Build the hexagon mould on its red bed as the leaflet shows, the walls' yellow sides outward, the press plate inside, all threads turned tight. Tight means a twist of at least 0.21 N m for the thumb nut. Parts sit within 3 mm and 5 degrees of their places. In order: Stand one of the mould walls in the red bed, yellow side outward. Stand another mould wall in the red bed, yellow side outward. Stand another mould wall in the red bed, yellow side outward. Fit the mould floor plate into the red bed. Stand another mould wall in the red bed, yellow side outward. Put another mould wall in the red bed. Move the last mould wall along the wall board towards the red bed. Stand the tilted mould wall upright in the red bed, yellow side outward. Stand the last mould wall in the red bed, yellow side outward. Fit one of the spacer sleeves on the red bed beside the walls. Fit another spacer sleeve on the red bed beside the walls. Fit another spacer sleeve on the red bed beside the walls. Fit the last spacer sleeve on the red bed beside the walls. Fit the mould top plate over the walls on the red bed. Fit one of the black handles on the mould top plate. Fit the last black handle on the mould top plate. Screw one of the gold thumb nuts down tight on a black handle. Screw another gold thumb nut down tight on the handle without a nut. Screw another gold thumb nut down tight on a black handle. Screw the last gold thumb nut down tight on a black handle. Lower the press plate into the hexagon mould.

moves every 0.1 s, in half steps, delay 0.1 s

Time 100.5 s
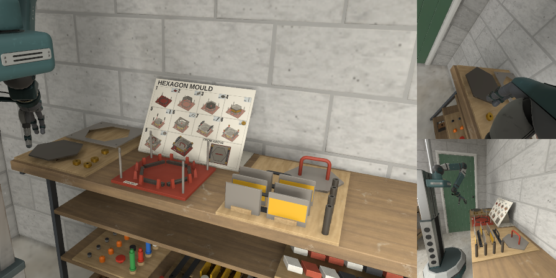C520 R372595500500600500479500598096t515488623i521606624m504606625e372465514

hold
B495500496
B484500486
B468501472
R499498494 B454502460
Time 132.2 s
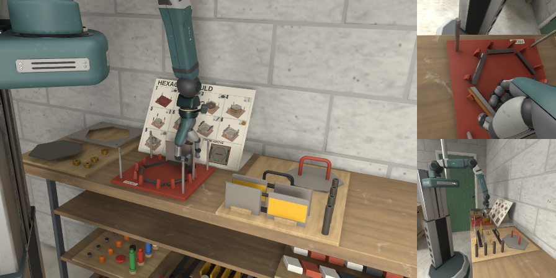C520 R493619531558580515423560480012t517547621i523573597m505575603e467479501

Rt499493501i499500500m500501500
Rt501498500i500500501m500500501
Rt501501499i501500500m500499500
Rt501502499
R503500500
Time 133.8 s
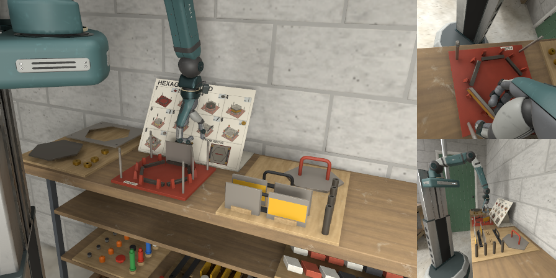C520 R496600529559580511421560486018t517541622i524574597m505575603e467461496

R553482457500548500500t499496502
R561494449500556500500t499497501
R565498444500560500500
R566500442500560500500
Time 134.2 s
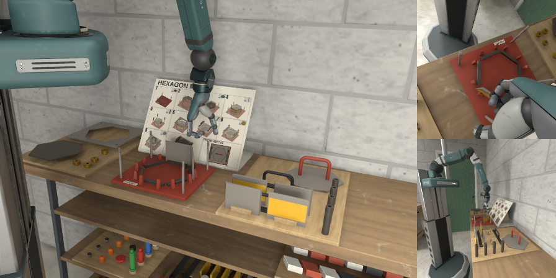C520 R507596519559580490422560514023t515536624i524574597m505575603e476459490

R566500442500560500500
R568500444500562500500
R568500444500562500500
R569500442500560500500
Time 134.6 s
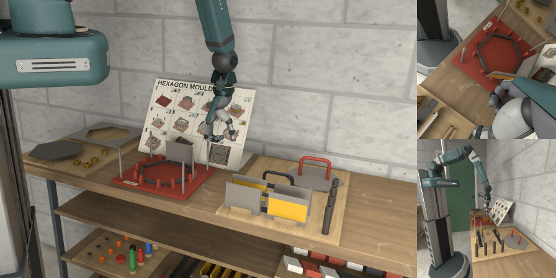C520 R520596507549580465435560546024t515536624i524574597m505575603e485461482

R569500442500560500500
R569500442500562500500
R569500442500562500500
R570500440500560500500
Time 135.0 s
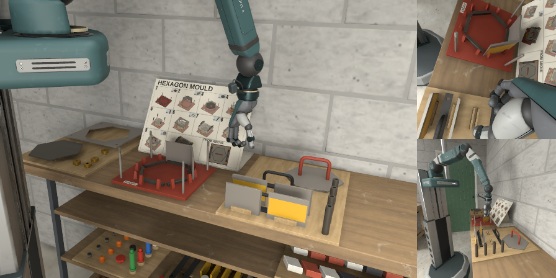C520 R533596494530580448461560569024t515536624i524574597m505575603e494464473

R570500440500560500500
R570500438500560500500
R570500438500560500500
R567502441501558498500
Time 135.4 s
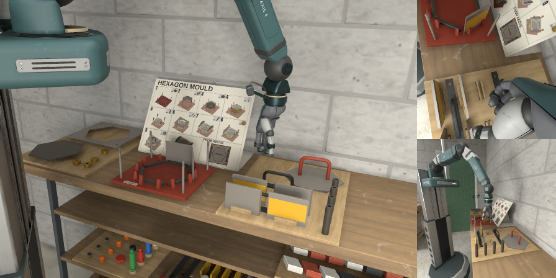C520 R547596481505580440493560579024t515536624i524574597m505575603e502469463

R560510447501550498500
R550520457500542500500
R534534468500530500500
R522544481500518500500
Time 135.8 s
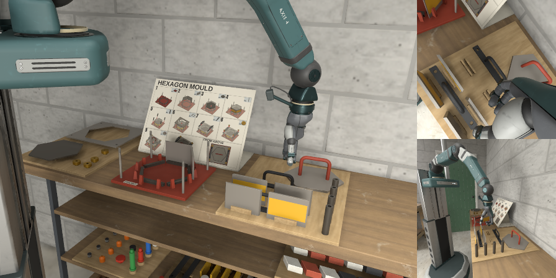C520 R557599471484580442520560577024t515536624i524574597m505575603e506478456

R510544490501508498500
R504536498
R500520500501500498500
R500508500
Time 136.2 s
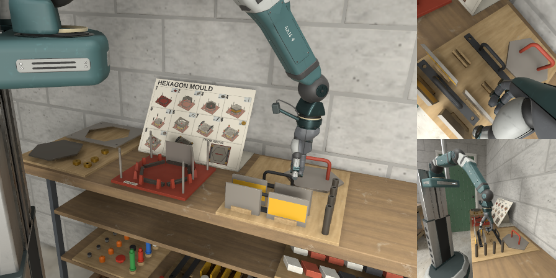C520 R559607469481580443525560576024t515536624i524574597m505575603e507485455

R500500500500500500500
hold
hold
R500510500
R500522500
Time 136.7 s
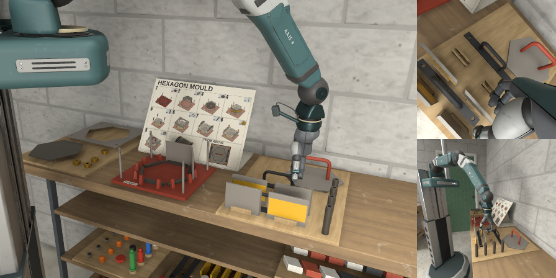C520 R559608469481580443525560576024t515536624i524574597m505575603e507486455

R500534500
R500540500
R498540499
R498536499
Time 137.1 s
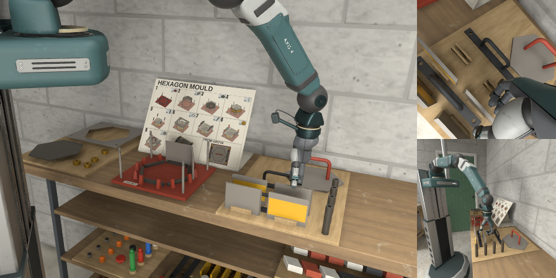C520 R559615469480580443525560576024t515536624i524574597m505575603e507493455

R498528496
R499518494
R501508496
hold
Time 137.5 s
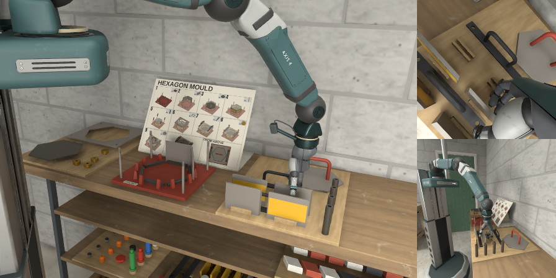C520 R559620468481580443525560576024t515536624i524574597m505575603e507497455

hold
hold
Rt503517494
Rt503518493
Rt503518492
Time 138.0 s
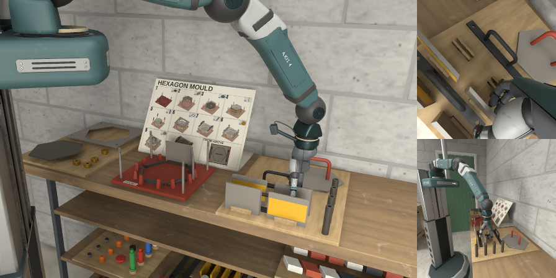C520 R559620468481580443525560576015t516544622i524574597m505575603e507497455

Rt503517490
Rt504516490
Rt504514490
Rt504514488
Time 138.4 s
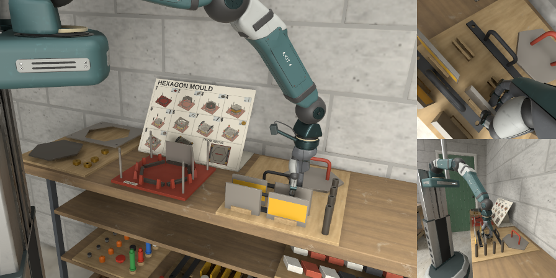C520 R559620468481580443525560576000t520560614i524574597m505576603e507497455

Rt504514488
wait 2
R499490502
R499476502
R500460500
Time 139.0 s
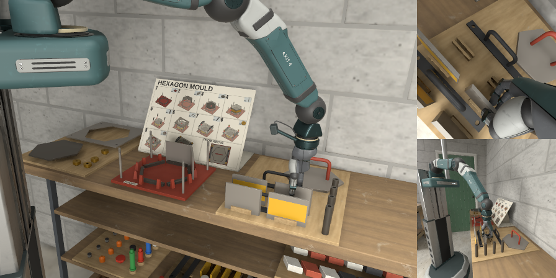C520 R559619468481580443525560576000t521562612i524575597m505577603e507495455

R500446500
R500430500
R502420501
R502422501
